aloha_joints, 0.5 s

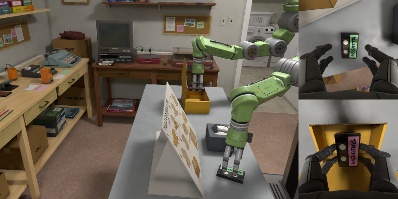R joints -20 31 43 32 49 -133 -26, 611 -5 1000, 0 0 -100, -9 100 0, 52, tips 19 -34 146, 18 34 146, -18 34 146, -18 -34 146. L joints 45 42 34 13 36 -109 60, 499 617 943, 0 -1 -100, -33 -94 1, 82, tips 19 49 146, 18 -49 146, -18 -50 146, -18 49 146. Torso joints 777. Base. Camera 710 1405 1522, 12 -91 -40, -99 -13 1
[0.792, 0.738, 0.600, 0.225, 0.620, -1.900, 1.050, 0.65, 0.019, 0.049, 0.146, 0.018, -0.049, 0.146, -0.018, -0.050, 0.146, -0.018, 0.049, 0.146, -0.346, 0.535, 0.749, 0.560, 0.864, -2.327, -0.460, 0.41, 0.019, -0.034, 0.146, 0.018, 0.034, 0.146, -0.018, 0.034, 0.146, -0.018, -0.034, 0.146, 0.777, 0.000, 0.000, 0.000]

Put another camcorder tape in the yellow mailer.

[0.788, 0.729, 0.610, 0.226, 0.621, -1.903, 1.054, 0.65, 0.019, 0.049, 0.146, 0.018, -0.049, 0.146, -0.018, -0.050, 0.146, -0.018, 0.050, 0.146, -0.345, 0.530, 0.754, 0.561, 0.866, -2.330, -0.458, 0.30, 0.019, -0.017, 0.142, 0.017, 0.009, 0.138, -0.019, 0.009, 0.138, -0.019, -0.008, 0.139, 0.777, 0.000, 0.000, 0.000]
